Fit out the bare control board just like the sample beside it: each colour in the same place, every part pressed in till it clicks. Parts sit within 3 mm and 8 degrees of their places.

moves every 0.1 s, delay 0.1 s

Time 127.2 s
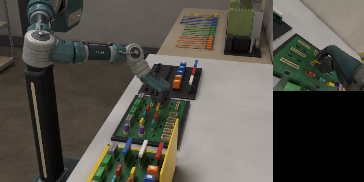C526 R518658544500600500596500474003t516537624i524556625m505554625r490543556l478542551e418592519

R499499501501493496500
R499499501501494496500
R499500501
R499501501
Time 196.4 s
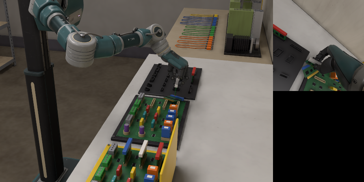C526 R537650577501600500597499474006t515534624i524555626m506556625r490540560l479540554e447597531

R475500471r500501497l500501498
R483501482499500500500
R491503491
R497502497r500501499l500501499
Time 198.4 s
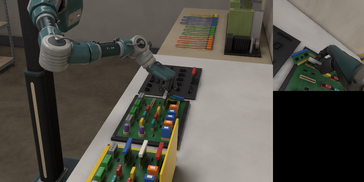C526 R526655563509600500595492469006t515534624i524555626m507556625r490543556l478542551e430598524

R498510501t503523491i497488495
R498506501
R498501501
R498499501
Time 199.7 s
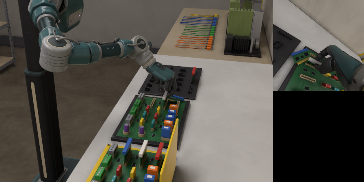C526 R526655563508600501595493469006t515534624i523555626m507556625r490543556l478542551e430598524

R499498501t501512497i499494498m499495498
Rt500501500i500500501m500499500
R499493501t500499500i500501500m500501500
R499488501t500499499i500501499m500502499
R499485502t500498499i500502499m500502499e501491498
R500486504t500498500i500503500m500503500
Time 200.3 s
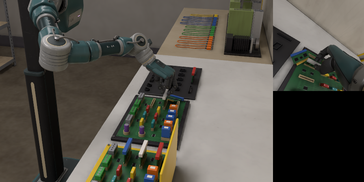C526 R526652563508600501595492468010t515532624i523556626m507558625r490543556l478542551e430597523

R505491511t500492500i500511500m500509500r500498503l500499504
R511497521500499501500t500490501i500513500m500511501r501497504l500499503
R518499532499499502500t501494501r500498506l501498506
R523499541499499502500i501505500l500500503
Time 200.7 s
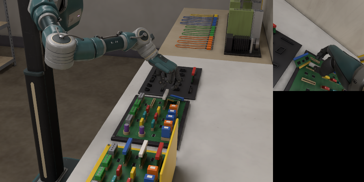C526 R529649568507600501595493469029t514524624i523568626m507568625r490540559l478541554e434596525

R526499546500499501500m500502500r500500503l500500503e541507525
R526500546500499501500r500500502l500500502e541505528
R525499546500499501500r500500502e540504531
R525499547500499501500r500500502
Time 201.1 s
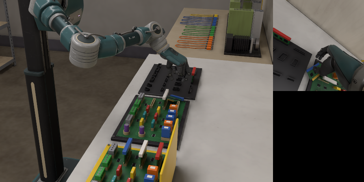C526 R541649588505600500596496471032t515523625i524570626m507571626r490540564l478540558e452599535

R526499547499499501500r500500502l501500501
R526499546499498501500
R526499546500498501500e532499541
R525500546500499501500l500499501e529497542
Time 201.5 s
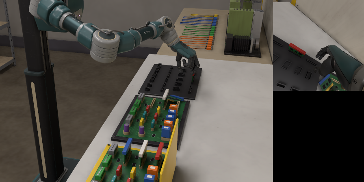C526 R553649607502600500596498473032t515523625i524570626m507571626r490540566l479540559e468601551

R523500542500499501500
R519501535500499501500
R512503523
R506505513
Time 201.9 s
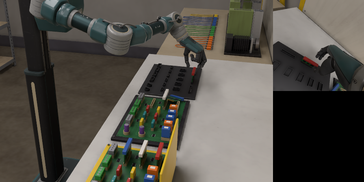C526 R562649624500600500597500474032t515523625i524570626m507571626r490540566l478539560e479600569

R501504505
hold
R499500501
hold
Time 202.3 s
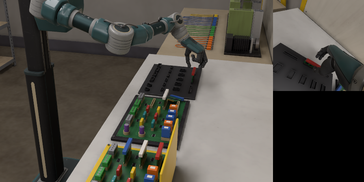C526 R563651625500600500597500474032t515523625i524570626m507571626r490540566l478539560e480601572

R499501501t500504500i500496500m500497500
R499507501t500506500i500494500m500494500
R499513501t500506500i500494500
R499513502t500506500i500494500m500494500
R499510502t500505500i500494500m500494500
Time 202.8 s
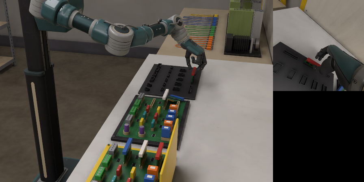C526 R563654625500600500597500474022t515528625i524565626m507566626r490540566l478539560e479603572

R499506501t500505500i500494500m500494500
Rt499506500i500494500m500494500
Rt499506500i500494500m500494500
Rt500501499i500498499m500496499
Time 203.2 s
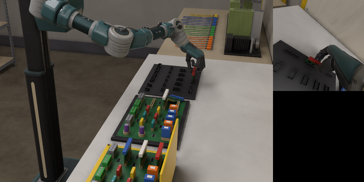C526 R563657626500600500597500474010t515534625i524559626m507559626r490540566l478539560e479604573

Rt501511496i499495497m499496497r500500499l501500499
R499499501t502520492i498492496m499493495r500500497l501500497
R499493501t503527489i497489496m499490495
R499485501t503525490i497488496r500500497l501500497
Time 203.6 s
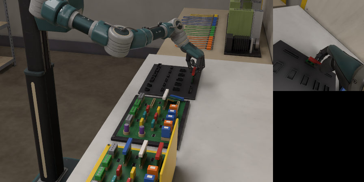C526 R563657626500600500597500474008t515534625i524557625m507557625r490540565l479539559e479604573

R497476497r500500497l501500497e503486494
R495470492t503523491m499489495
R491474478r500500497l500500498
R486484466r500501497l500500498
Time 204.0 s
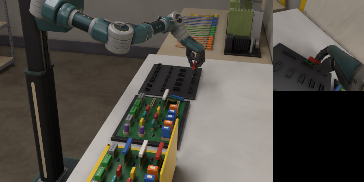C526 R562647624501600500597499474006t515536624i523557626m507557625r490540561l479539555e479599570

R482492456
R480498452e475497459
R480500450r500501498l500501499
R480499450
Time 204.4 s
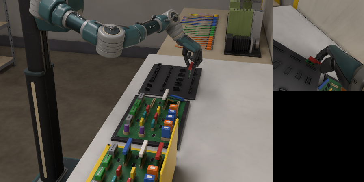C526 R555643606501600500597500474006t515536624i523557626m507557625r490541558l479539553e471598553

R480499451
R480500451r499501499l500501499
R480501451e467494471
R481502451e466492473
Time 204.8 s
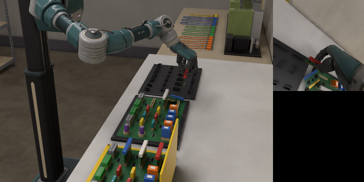C526 R547643583500600500597500474006t515536624i523557626m507557625r490541557l479540552e456597538

R482509455
R484517462
R489517475499500501500
R495512487
